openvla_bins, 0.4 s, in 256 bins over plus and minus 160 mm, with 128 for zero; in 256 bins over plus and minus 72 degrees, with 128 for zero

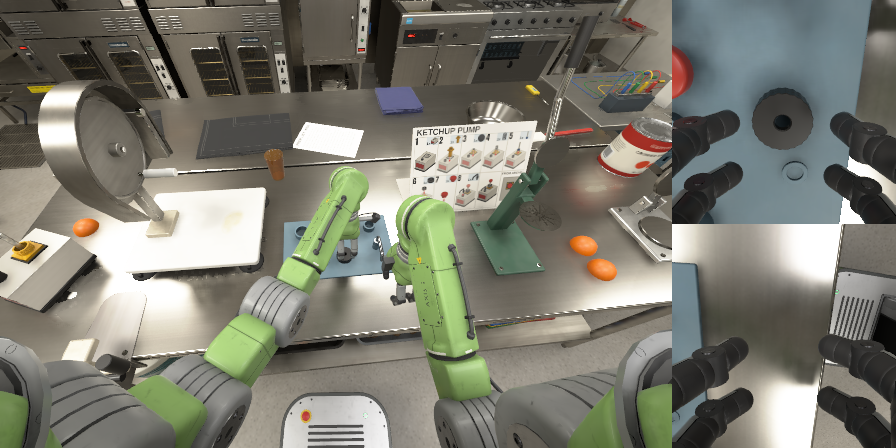R 149 148 649, 0 61 80, 19 78 -60, 42, tips 18 -29 147, 18 29 147, -18 29 146, -18 -29 147. L 28 64 810, 0 61 80, 9 79 -60, 54, tips 19 35 147, 18 -35 147, -18 -35 147, -18 35 147. Base. Head 0 53. Camera 766, 0 -60 -80

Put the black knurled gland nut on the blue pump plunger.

128 128 128 128 128 128 85 128 128 128 128 128 128 128 128 128 128 128 128 128 130 130 128 128 128 110 128 128 128 128 128 128 128 128 128 128 128 128 128 128 128 128 128
